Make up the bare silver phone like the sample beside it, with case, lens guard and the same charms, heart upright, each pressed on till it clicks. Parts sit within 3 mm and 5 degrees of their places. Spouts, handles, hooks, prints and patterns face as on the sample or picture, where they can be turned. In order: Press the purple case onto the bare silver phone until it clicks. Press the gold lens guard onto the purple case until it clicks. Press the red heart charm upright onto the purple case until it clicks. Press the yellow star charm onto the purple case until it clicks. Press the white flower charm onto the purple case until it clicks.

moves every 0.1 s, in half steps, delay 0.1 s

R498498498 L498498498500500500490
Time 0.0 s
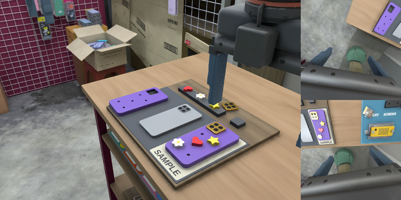C531 R531543312500600500564500424110e501457192 L425536423500600500565500424110e306502459

L507502497
L519508495500502500500
L544526491500504500500
L571546486500506500500
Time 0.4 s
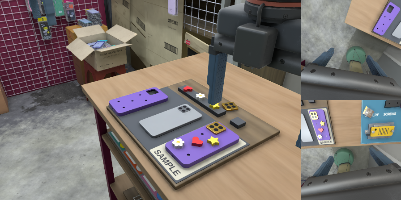C531 R531543312500600500564500423110e501457192 L428538422500600500564500423100e308502459

L591564481500508500500
L595572480500510500500e604498510
L594576482500508498500e605502506
L590574483500508498500e603510506
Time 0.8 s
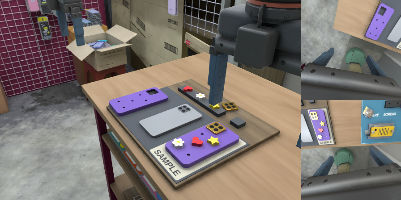C531 R531544312500600500564500424110e501457192 L447552419499600499559500419100e326501461

L588576483500508498500
L590580483500508498500
L590582483500508498500
L592582484500508498500e609530492
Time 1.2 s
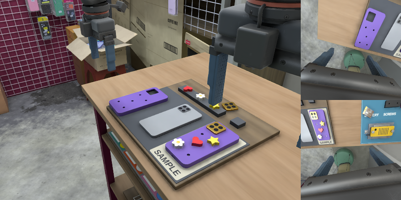C531 R531544312500600500564500424110e501457192 L466569415499600499555500416100e346504462

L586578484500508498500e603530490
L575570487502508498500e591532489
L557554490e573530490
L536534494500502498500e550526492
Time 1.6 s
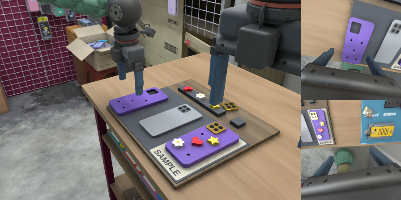C531 R531544311500600500564500424110e501457192 L484586412499600500549501413100e367510460

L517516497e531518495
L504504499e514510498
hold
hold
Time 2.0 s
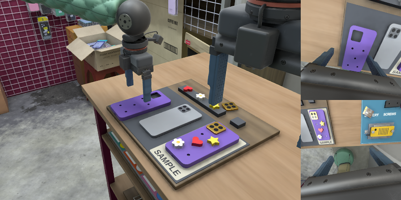C531 R531544312500600500564500424110e501457192 L488589412500600500549500413100e372512459

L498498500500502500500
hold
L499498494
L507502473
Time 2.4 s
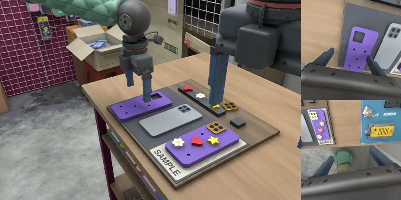C531 R531544311500600500564500424110e501457192 L488589411500600500548500412100e373512459

L514510456
L510520463
L502524486
L498524502e512516500
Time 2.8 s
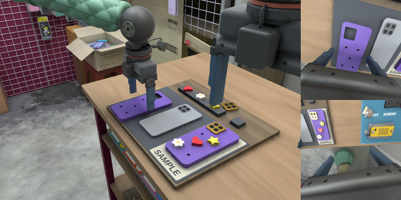C531 R531544311500600500564500424110e501457192 L490593405500600500548500412100e378513458

L495518503e510512500
L496512499e510512500
L498506498e510512500
L498502500e511508498
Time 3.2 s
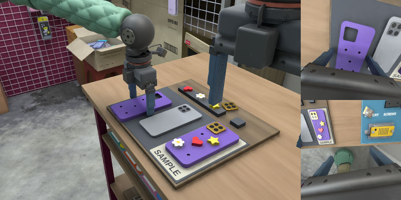C531 R531544312500600500564500424110e501457192 L490597405500600500548500413100e378515458

hold
hold
L498496500500500500460
L498496500500500500460
L498498500500500498460
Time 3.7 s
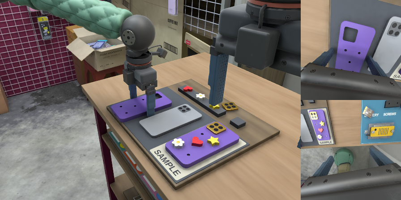C531 R531544311500600500564500424110e501457192 L490597405500600500548500412100e378515458

L498498500500500498460
L496498499500500500460
L496498499500500500490
L498494500500500500490
L498480502500500500490
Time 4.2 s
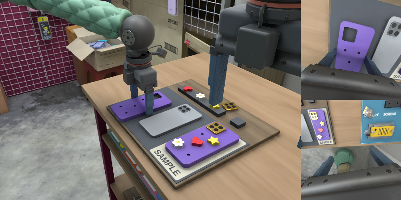C531 R531544311500600500564500424110e501457192 L490597405500600500548500413082e378515458

L505466495
L533456475500498500500
L562458456e575486466
L576472448500496500500e586490460
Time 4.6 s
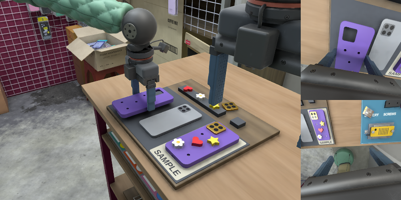C531 R531544312500600500564500423110e501457192 L493592403500600500549500413082e381513456

L569486453e579502463
L537494474e548508478
L509494493
hold
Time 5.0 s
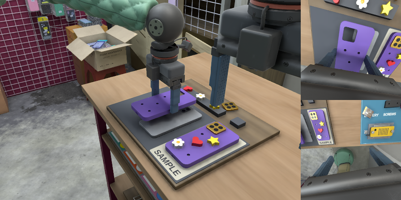C531 R531544311500600500564500424110e501457192 L507589394499600500551501414082e395511449

hold
hold
hold
hold
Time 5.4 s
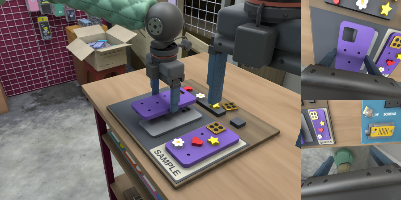C531 R531543312500600500564500424110e501457192 L507588394500600500551500414082e395510449

L496496499
hold
hold
hold
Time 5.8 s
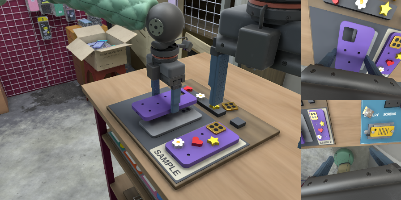C531 R531544311500600500564500424110e501457192 L507588394500600500550500414082e395510449

L498496498
L507502485500498500500
L513506474
L516510468
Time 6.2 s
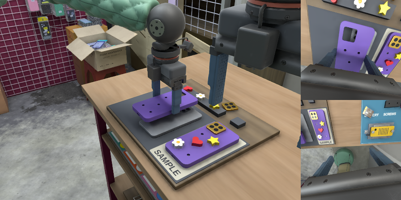C531 R531544311500600500564500424110e501457192 L508589392500600500551500414082e396511449

L513512472
L508514479
L502514490
L498512498
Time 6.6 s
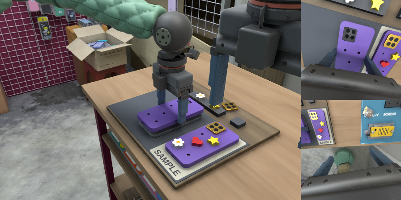C531 R531544311500600500564500424110e501457192 L511592387500600500551500414082e401512446

L498510500
L498506500
L498506500e511508496
L496506499e511508496
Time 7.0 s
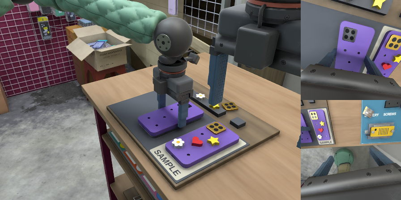C531 R531544312500600500564500424110e501457192 L511595387500600500551500414082e402514446

L496506499e511508496
L498506500
L498506500
L498512500
